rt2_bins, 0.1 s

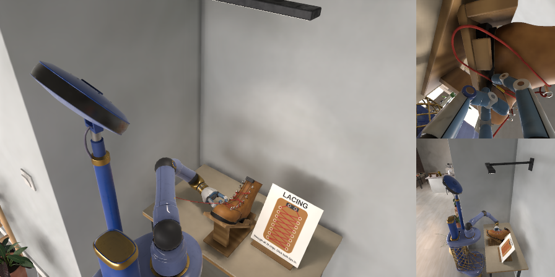R 480 31 905, -16 -97 -20, 9 -21 97, 32, tips 0 28 102, 14 13 147, -20 12 147. Base. Camera -517 -618 2174, 65 50 -57, 62 -79 2

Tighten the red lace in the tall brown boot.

0 131 130 129 128 128 128 195 128 128 128 130 127 128 128 128 128 128 128 128
